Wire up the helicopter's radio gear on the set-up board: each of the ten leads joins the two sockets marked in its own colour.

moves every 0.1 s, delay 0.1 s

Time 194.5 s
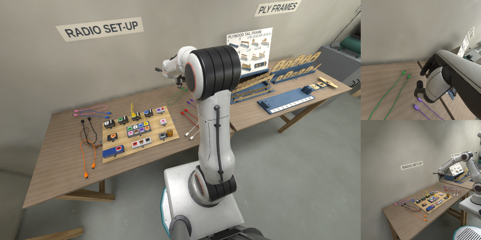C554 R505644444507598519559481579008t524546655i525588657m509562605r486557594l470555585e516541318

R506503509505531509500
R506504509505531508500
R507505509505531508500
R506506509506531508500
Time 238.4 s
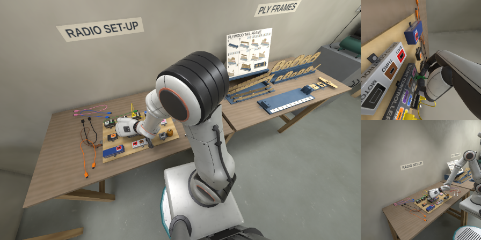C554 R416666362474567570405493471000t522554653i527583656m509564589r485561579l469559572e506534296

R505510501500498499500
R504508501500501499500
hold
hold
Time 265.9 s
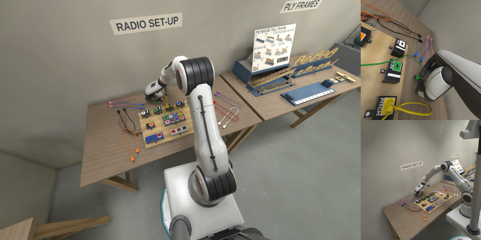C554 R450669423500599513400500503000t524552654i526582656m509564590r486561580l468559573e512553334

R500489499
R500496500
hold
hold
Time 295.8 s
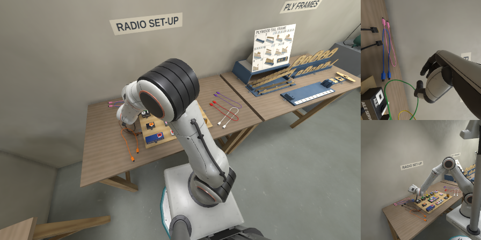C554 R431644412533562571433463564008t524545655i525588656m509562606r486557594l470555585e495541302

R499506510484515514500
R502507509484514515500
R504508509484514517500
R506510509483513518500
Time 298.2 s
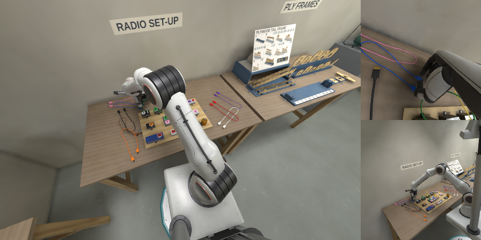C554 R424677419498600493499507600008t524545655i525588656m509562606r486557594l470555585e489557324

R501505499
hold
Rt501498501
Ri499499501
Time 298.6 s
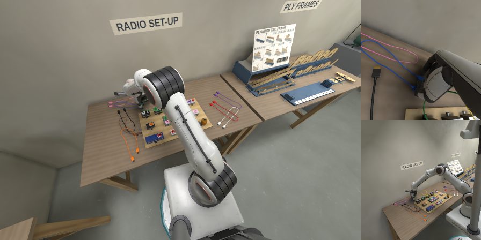C554 R423678420496600493499507600006t524547654i525587656m509562605r486557594l470555585e489557325

Rt501500501i500498501
Rt500503501i500496501
Rt500504501i500496501
Ri500496501
Rt500503501i500496501
Rt500503500i500496500
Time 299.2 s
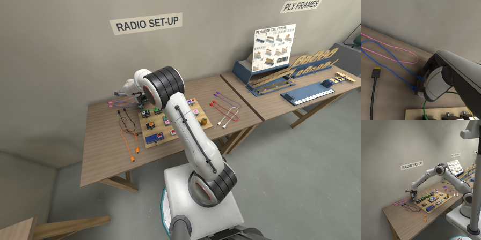C554 R423678420496600493499507600001t524550654i525584656m509562605r486557594l470555585e489557325

Rt500499500i500499500
Rt501503498i501496499m500500498r500501499l500500499
Rt501506497i501493497m500499495r500500496l501500496
Rt501508497i501492497r500500496
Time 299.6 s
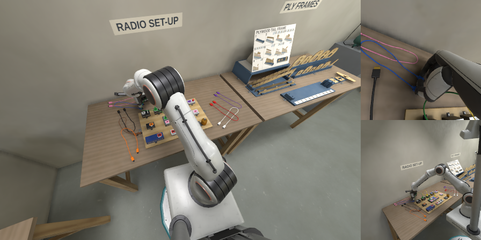C554 R423678420496600493499507600000t524551654i526582656m509562604r486557593l470555584e489557325

Rm500500495r500500496l501501496
R502499498m500500495r500500496l501501496
R502495498r500500496
R502490498m500500496r499501496l500501497
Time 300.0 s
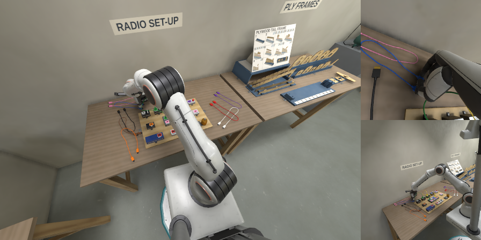C554 R424678419497600493499507600000t524552655i526581656m509561597r486557587l471556578e489557325

R501485499t501508496i502492496m500500496r499501496l500501497
R501481499
R501478500m500501496r500501496l500501497
R501477500
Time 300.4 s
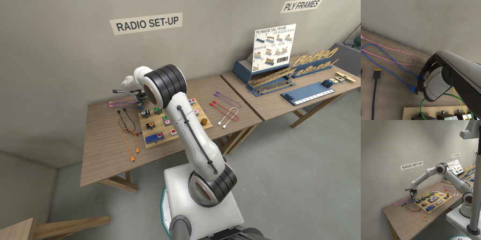C554 R424670419497600493499507600000t524552654i526581656m509561592r486558582l470558574e491554322

R501481499
R501489499m500502498r499502499l500501499
hold
hold
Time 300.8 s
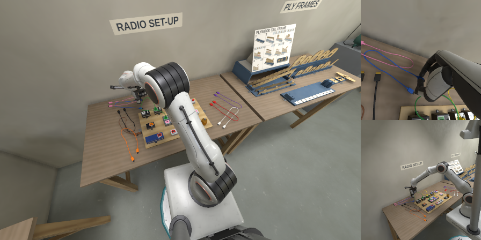C554 R423665419497600493499507600000t524552654i526581656m509564589r485560580l469559573e492552321

Rr500502499
hold
R498493500
R492485499502499501500
R486474498504498503500
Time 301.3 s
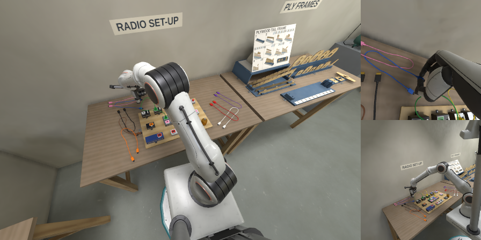C554 R422664419497600493499507600000t524552654i526581656m509564589r486561579l469559572e492552321

R480466497505497504500
R475461498505497505500
R472462497505497505500
R470465496505496505500
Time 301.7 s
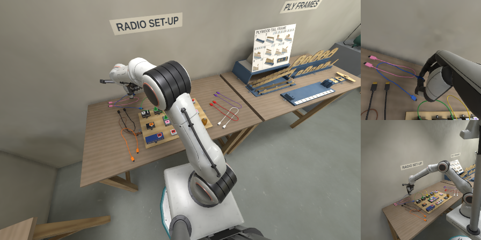C554 R410647419490599501494498600000t524552654i526581656m509564589r486561579l469559572e492548316

R468468495504496505500
R465471495504496506500
R462473494504495506500
R462475493504495505500
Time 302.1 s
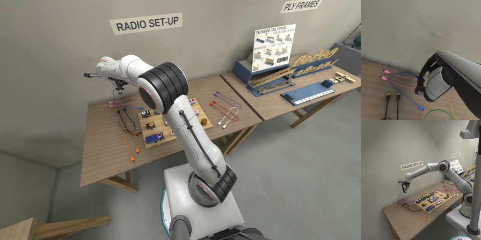C554 R394635417482598506487491599000t524552654i526581656m509564589r486561579l469559572e489549314

R461476492504495505500
R462476491504496506500
R463476490504496506500
R464473488504495507500
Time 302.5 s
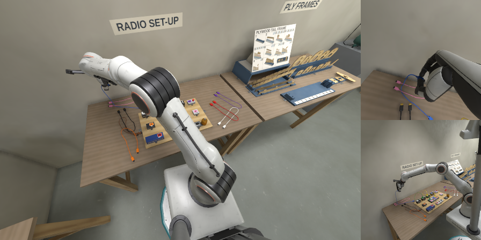C554 R376624414475596510481485597000t524552654i527581656m509564589r486561579l469559572e484552312

R466472486504496507500
R468472485504496506500
R468470483504495506500
R471470483503496506500
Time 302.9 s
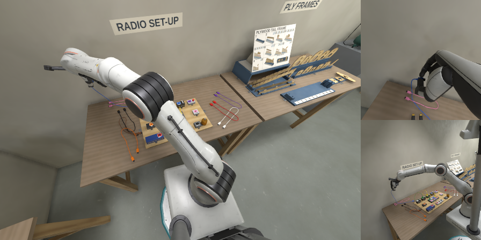C554 R361612407466593514476478595000t524552654i527581656m509564589r486561579l469559572e481553310

R474471484503496506500
R479476486503497505500
R485482490502498504500
R491488493501498503500
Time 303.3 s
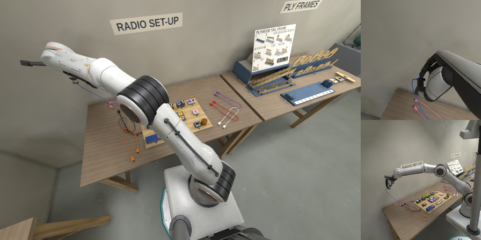C554 R351602402460590515474473593000t524552654i527581656m509564589r486561579l469559572e479554309

hold
R501498499
R501499500500500501500
hold
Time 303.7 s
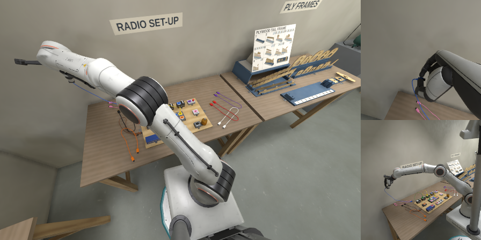C554 R349601401458589515473472592000t524552654i527581656m509564589r486561579l469559572e478555308

R502499499
hold
hold
hold
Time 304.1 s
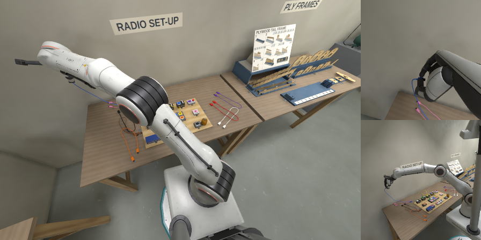C554 R349601401458589515473472592000t524552654i527581656m509564589r486561579l469559572e478554308

R506491500
R511483501501501501500
R517475501501502502500
R520471501501502502500
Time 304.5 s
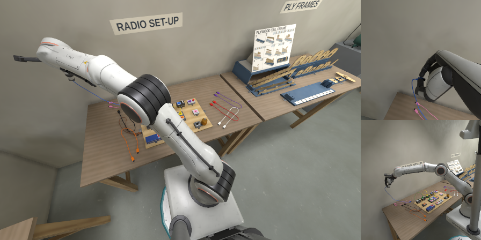C554 R353595402457589517475470592000t524552654i527581656m509564589r486561579l469559572e482551307

R521469502502502501500
R522470502502502501500
R523472503501502501500
R526473503501502501500
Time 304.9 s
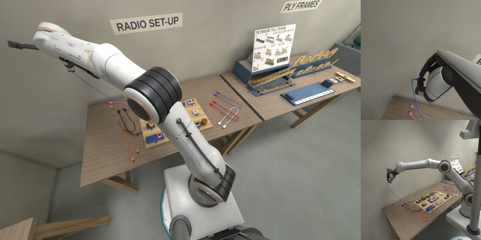C554 R362582403455587520479468592000t524552654i527581656m509564589r486561579l469559572e489545304

R527474503501502501500
R527476503501503501500
R528476504501503501500
R529477504501503500500
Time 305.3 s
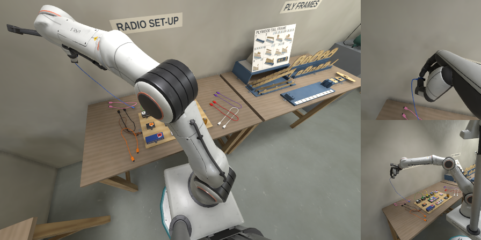C554 R373571406454586524483466592000t524552654i527581656m509564589r486561579l469559572e497539301

R530478503501503500500
R530479503501503500500
R531479504501503501500
R530479504501504501500
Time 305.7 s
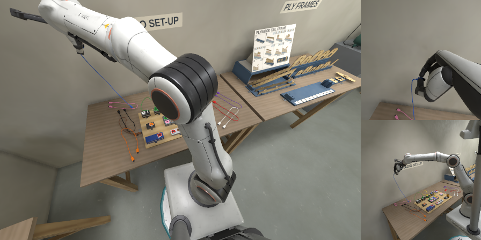C554 R386562408454585527488464592000t524552654i527581656m509564589r486561579l469559572e504535297

R528480504501504501500
R525482503502503500500
R521486502501502500500
R515490501
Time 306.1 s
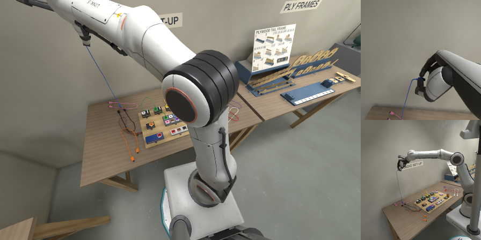C554 R396556410455584531492462592000t524552654i527581656m509564589r486561579l469559572e509533294

R508495500500501500500
hold
hold
hold
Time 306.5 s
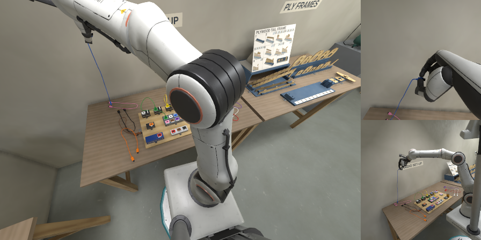C554 R398554410455584531493462592000t524552654i527581656m509564589r486561579l469559572e511532293

hold
hold
R503499499
hold
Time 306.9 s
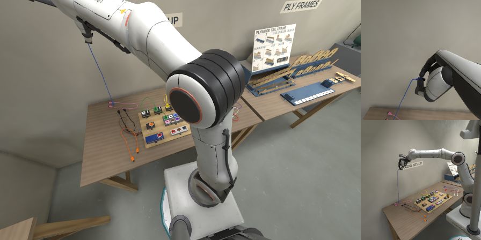C554 R398554410455584531493462592000t524552654i527581656m509564589r486561579l469559572e511532293

hold
hold
hold
hold
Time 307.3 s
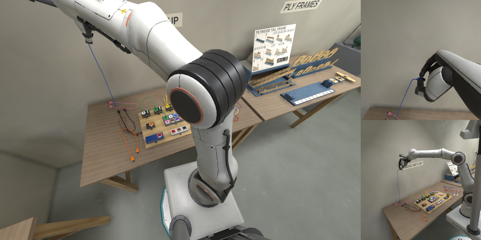C554 R398554410455584531493462592000t524552654i527581656m509564589r486561579l469559572e511532293

hold
hold
hold
hold
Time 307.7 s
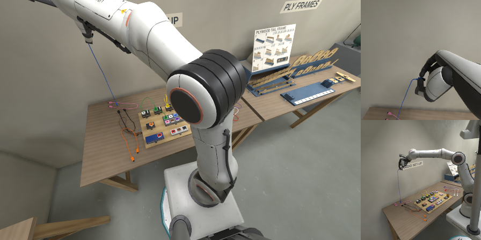C554 R398554410455584531493462592000t524552654i527581656m509564589r486561579l469559572e511532293

hold
hold
hold
hold
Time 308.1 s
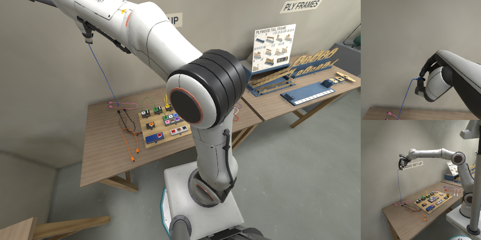C554 R398554410455584531493462592000t524552654i527581656m509564589r486561579l469559572e511532293

hold
hold
hold
hold
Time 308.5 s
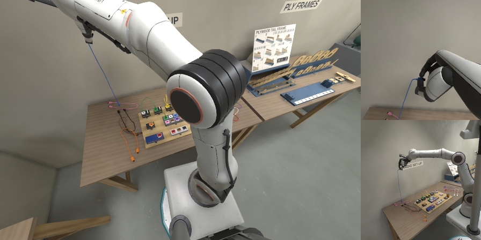C554 R398554410455584531493462592000t524552654i527581656m509564589r486561579l469559572e511532293

hold
hold
hold
hold
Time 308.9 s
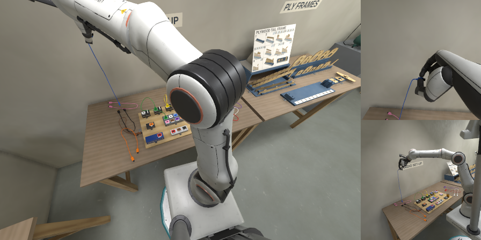C554 R398554410455584531493462592000t524552654i527581656m509564589r486561579l469559572e511532293

hold
hold
hold
hold
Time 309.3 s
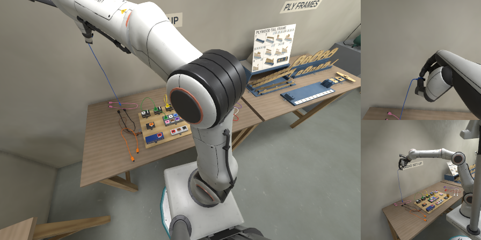C554 R398554410455584531493462592000t524552654i527581656m509564589r486561579l469559572e511532293

hold
hold
hold
hold
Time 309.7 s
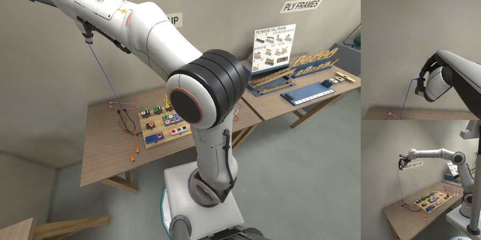C554 R398554410455584531493462592000t524552654i527581656m509564589r486561579l469559572e511532293

hold
hold
hold
hold
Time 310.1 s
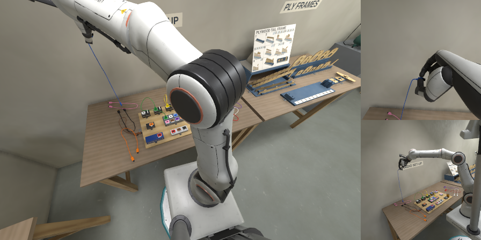C554 R398554410455584531493462592000t524552654i527581656m509564589r486561579l469559572e511532293

hold
hold
hold
hold
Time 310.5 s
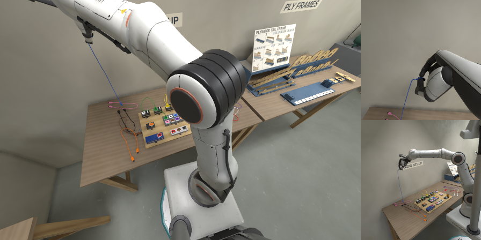C554 R398554410455584531493462592000t524552654i527581656m509564589r486561579l469559572e511532293

hold
hold
hold
hold
R503493502501501501500
